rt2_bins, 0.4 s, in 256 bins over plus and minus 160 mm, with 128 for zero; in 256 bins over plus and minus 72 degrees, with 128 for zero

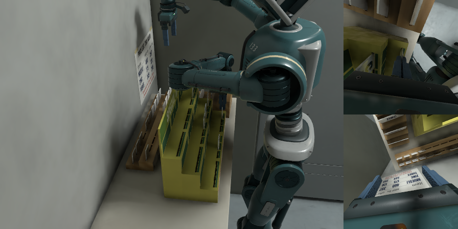R 499 -261 347, -1 0 -100, 0 100 0, 110. L 240 -120 108, 0 7 -100, -100 -9 0, 2. Base. Camera 68 1135 922, 25 -79 -56, -96 -27 -6

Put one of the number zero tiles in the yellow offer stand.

0 128 128 128 128 128 128 0 128 132 122 122 128 128 255 128 128 128
